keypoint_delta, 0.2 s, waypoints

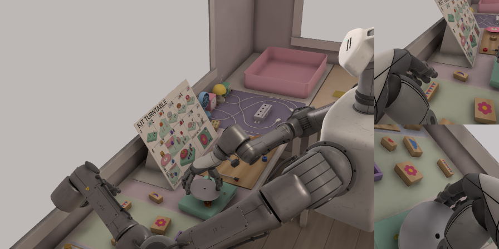R 9 1027 1264, -2 100 0, -100 -2 0, 90, tips 10 -2 133, 26 103 136, 7 105 135, -12 105 132. L -266 948 1105, 48 86 16, 18 8 -98, 104, tips 9 10 133, 25 -112 135, 7 -113 135, -11 -113 131. Base. Camera 1114, -2 51 86, 100 5 0

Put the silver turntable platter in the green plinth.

R504505502500503499487496500t498491498i499499500m499499500r500501499 L500500501499500499499500499 B500500500
